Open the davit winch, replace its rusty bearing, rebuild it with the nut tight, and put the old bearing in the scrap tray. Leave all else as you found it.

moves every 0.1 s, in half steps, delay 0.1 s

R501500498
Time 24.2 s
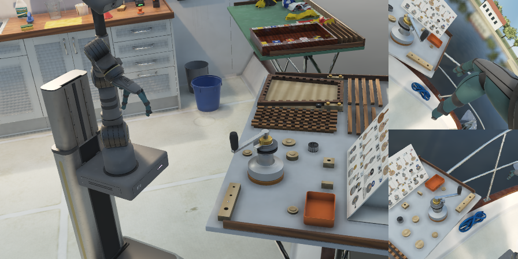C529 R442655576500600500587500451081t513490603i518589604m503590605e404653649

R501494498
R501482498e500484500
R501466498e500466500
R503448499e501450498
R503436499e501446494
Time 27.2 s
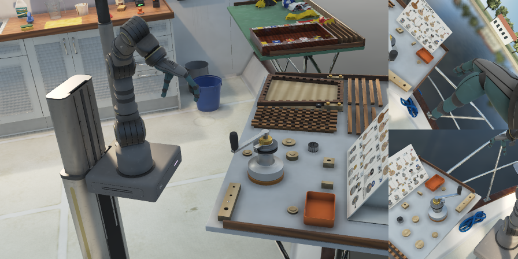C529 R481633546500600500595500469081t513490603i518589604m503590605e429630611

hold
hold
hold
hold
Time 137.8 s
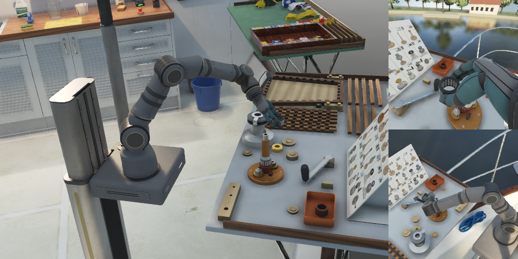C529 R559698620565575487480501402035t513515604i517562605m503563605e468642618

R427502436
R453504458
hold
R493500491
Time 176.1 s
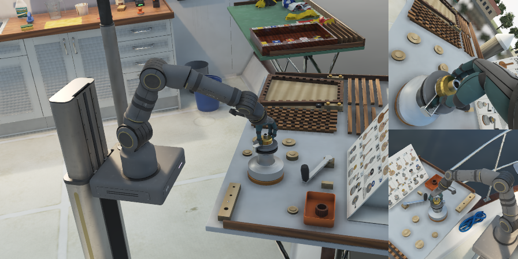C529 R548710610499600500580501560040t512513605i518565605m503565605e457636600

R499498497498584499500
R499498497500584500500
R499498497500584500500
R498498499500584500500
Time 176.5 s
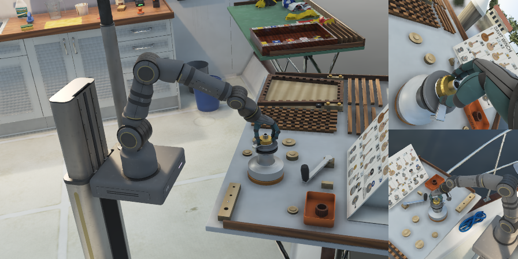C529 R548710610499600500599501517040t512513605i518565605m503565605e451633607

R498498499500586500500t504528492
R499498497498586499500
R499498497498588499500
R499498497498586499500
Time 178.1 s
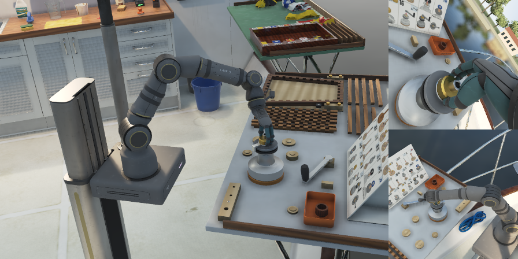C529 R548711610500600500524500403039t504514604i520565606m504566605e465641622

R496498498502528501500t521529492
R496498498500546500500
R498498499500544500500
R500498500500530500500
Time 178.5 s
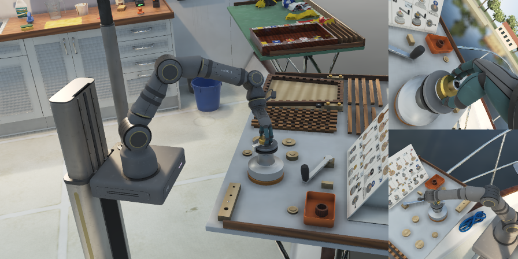C529 R548710610500600500515500401039t506513604i519565605m503565605e467642623

Rm500493498
hold
hold
hold
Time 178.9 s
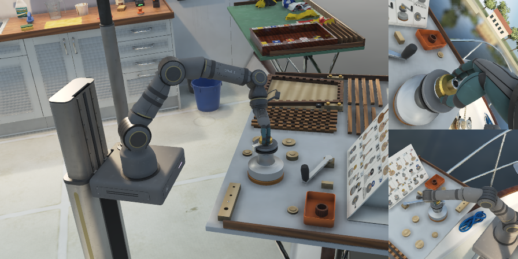C529 R547710610500600499502500400039t512513605i517565605m503564605e469644624

R504498500500522500500
R504498500500542500500
R504498500500560500500
R502498501500568500500
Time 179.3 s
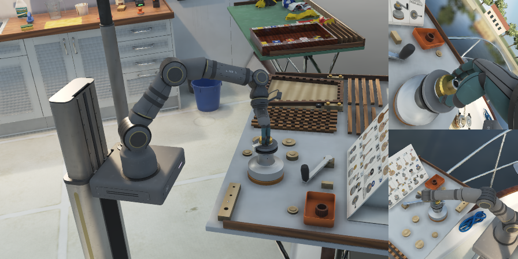C529 R548710610500600500494500400039t512513605i517565605m503564605e471646624

R500498500500570500500
R498498499500568500500
R498498499502550501500
Rt514529491m500488497
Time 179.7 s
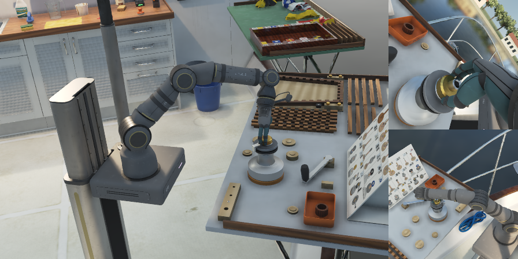C529 R548710610500600499460499408040t513513605i519565605m503566605e479653625

hold
Rt504525492m500487497
Rt499523493
Rt498523494
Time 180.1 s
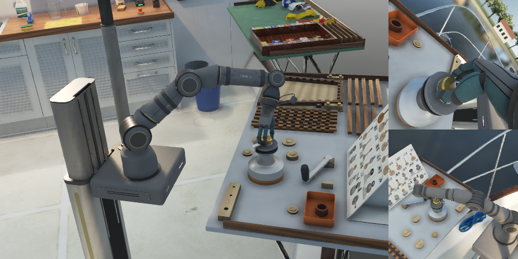C529 R549710609500600500449500414035t523517604i519563605m502566605e482656625

Rt499512498i498491499m501494499
Rt501500500i500501500m501500500
Rt501500500m500501500
Rt501499500i500502500m500502500
R497500501t499499500m500502500
Rt499498500i500501500m500503500
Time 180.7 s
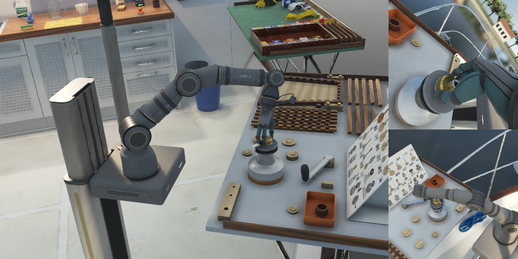C529 R548710610499600500448500414040t525514604i519567605m503567606e482656625

Rt494490500i499507500m500508500
Rt490488500i498509500m500507500
Rt490492500i499506500m500503500
Rt493498500i499501500
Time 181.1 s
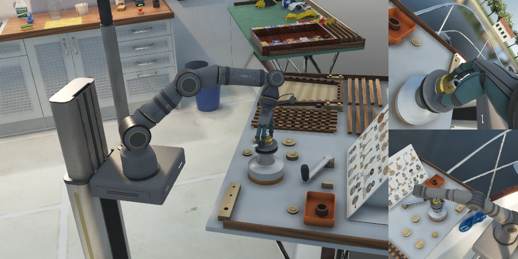C529 R548710610499600500448500414054t520507604i518573606m503574606e482657625

R499498497501482498500
R499498497501450498500
R499498497501418498500
R498498499500400500500t499500500
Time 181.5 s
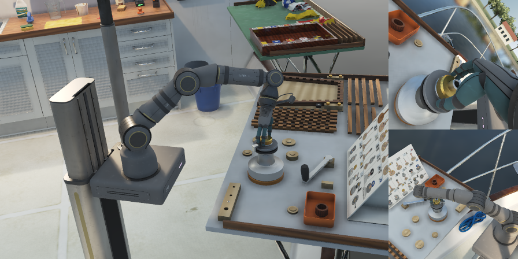C529 R548710610500600500456500410057t514504604i518575606m503574606e480654625

R498498499500392500500
R500498500500392500500
R500498500500392500500
R500500500500392500500
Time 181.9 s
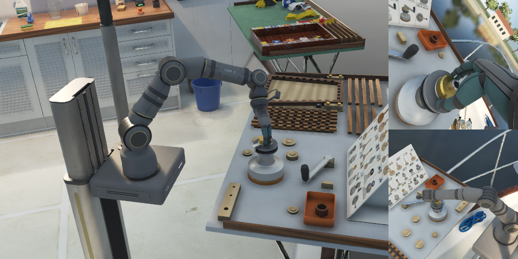C529 R548710610499600500512500401057t513504604i517574606m503574606e468642623

R499500497501410498500
R499500497501444498500
hold
R501498498500494500500
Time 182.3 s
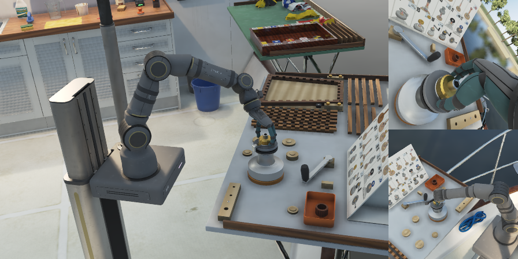C529 R548710610500600500561500420057t513504604i517574606m503574606e457636618

Rt500505500i500497500m501495500
hold
Rt500505500m500495500
R501500498t500505500i500497500m500495500
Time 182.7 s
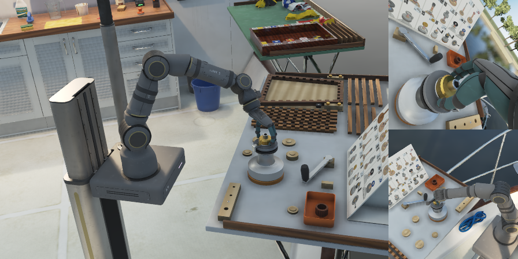C529 R548710610500600500563500422051t513507604i517572606m504571606e457636618

Rt500504500i500496500m500495500
Rt500504500m500497500
Rt500499500i500496500m500500499
Ri500495500
Rt500505499i500497499m500497499
Rt501518497i500490498m500492498
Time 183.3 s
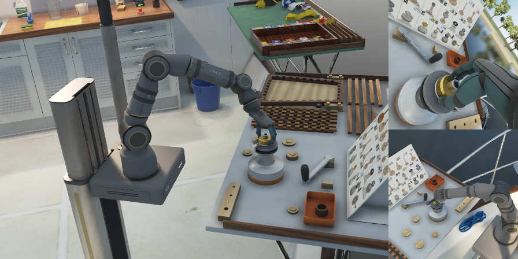C529 R548710610500600500563500422044t513511604i517568606m503567605e457636618

Rt502528494i500483497m500489498
Rt502529492i500481496m500489497
R498498499500512500500t502530492i499480496m501487497
R499498497500536500500
R501498498500560500500m501487497
R501500498500574500500
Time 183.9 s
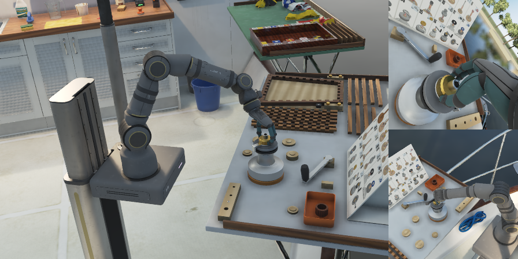C529 R548710610500600500558500419040t512514604i518566605m503566605e458636618

R498500499500578500500
R496498498500580500500t511529492
R496498498500566500500t514529492
R498498499500544500500t517529492
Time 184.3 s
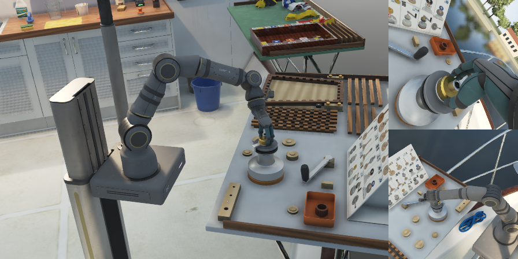C529 R548710610500600500521500402038t503515603i519565605m504566605e466641622

Rt520529492m499487497
Rt522529492i496482496
Rt523529492
R500498500t524529491i496481495m500489497
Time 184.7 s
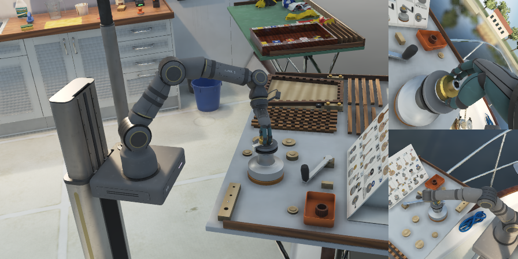C529 R548710610500600500503500400036t501516603i521565605m503564605e469644624

R506498501502504501500
R506498501502520501500t522529490i498480495
R506498501500534500500
R506498501501532498500
